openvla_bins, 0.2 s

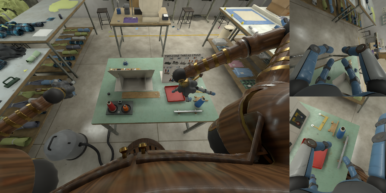R 366 -24 759, 59 34 74, -28 94 -21, 61, tips 0 -40 178, 143 0 160, -1 41 179, -146 0 158. L -596 -72 746, -44 -25 86, -54 -69 -48, 44, tips 0 32 179, 32 0 178, 0 -32 179, -32 0 179. Base. Head -11 58. Camera 867, 0 -52 -85

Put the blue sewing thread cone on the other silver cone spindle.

164 129 136 106 134 114 80 128 128 128 128 128 128 128 128 128 128 128 128 128 128 128 128 128 128 58 128 128 128 128 128 128 128 128 128 128 128 128 128 128 128 128 128
